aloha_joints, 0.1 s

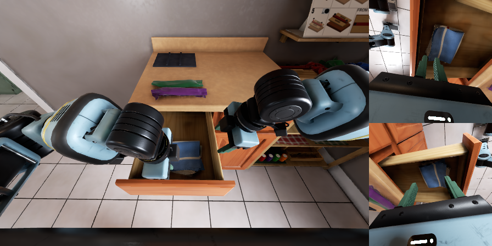R joints 118 45 -80 130 82 -82 -7, 433 -115 927, 22 24 -94, -97 1 -23, 69. L joints 106 25 -74 133 74 -101 10, 366 46 898, 18 -14 -97, 98 -3 19, 17. Torso joints 358. Base. Head 0 49. Camera 209 0 1256, 66 0 -75, 0 -100 0
[1.848, 0.438, -1.293, 2.320, 1.293, -1.761, 0.174, 0.16, 2.057, 0.784, -1.396, 2.261, 1.435, -1.434, -0.113, 0.62, 0.358, 0.000, 0.000, 0.000, 0.001, 0.848]

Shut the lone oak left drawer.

[1.916, 0.400, -1.369, 2.361, 1.340, -1.736, 0.286, 0.10, 2.077, 0.880, -1.365, 2.275, 1.499, -1.443, -0.194, 0.66, 0.358, 0.000, 0.000, 0.000, 0.003, 0.848]
